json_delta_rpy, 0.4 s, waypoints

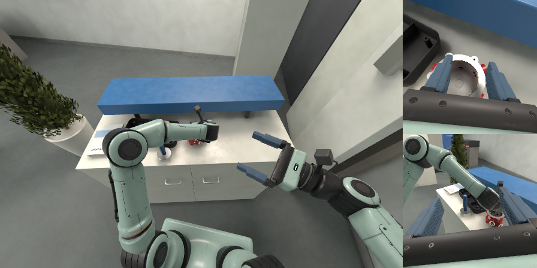R 251 -74 1271, 37 93 -7, 92 -35 20, 94. L 523 138 1033, 67 39 -63, 47 -88 -4, 56. Camera 28 15 1615, 59 12 -80, 20 -98 0

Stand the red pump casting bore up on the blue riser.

{"right": {"position": {"x": -0.2, "y": 0.1, "z": 0.0}}, "left": {"position": {"x": 4.7, "y": -28.0, "z": -7.2}, "rotation": {"roll": -2.3, "pitch": -0.2, "yaw": 2.4}}}
